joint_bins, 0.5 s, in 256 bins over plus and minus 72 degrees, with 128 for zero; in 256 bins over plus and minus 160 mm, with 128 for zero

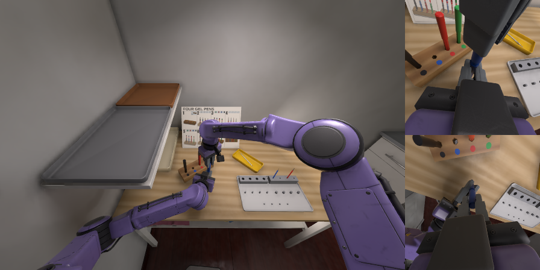R joints 120 -2 44 74 -22 -72 31, 545 2 959, 0 0 -100, 62 -78 0, 16. L joints 34 27 112 108 -32 75 -136, 545 3 872, 84 -21 -50, -24 -97 0, 11. Torso joints 767. Base. Camera 135 6 1492, 76 5 -65, 7 -100 0

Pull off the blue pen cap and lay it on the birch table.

136 129 131 127 136 118 129 0 128 128 128 128 128 128 128 1 128 128 128 128
